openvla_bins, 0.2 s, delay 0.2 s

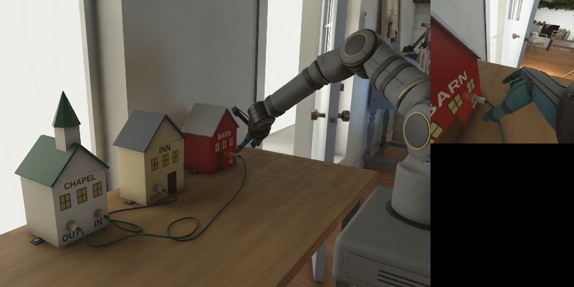R 103 12 1245, -46 64 61, 67 -20 71, 51, tips 13 -4 104, 12 83 105, 6 36 62. Base. Camera 1181, 0 -96 -27

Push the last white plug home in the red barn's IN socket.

145 112 111 128 128 128 164 128 128 128 128 128 128 128 128 128 128 128 128
